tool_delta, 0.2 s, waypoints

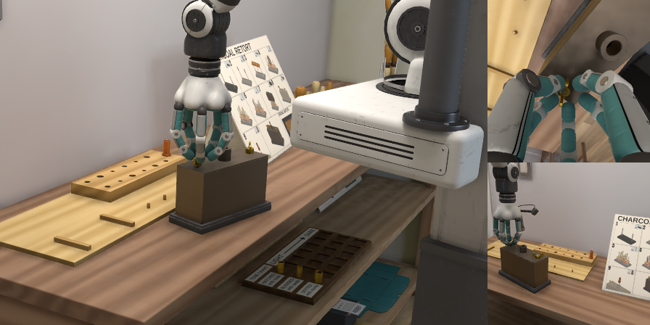R -56 432 1479, 1 100 0, 59 0 -80, 25, tips 0 -20 147, 20 -6 147, 12 16 146, -12 16 147, -20 -6 147. Base. Camera 580, 2 29 96, 100 -6 0

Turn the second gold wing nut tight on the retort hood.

R499500506501500510500i500500500m499500500r500501500l500500500 B500500500
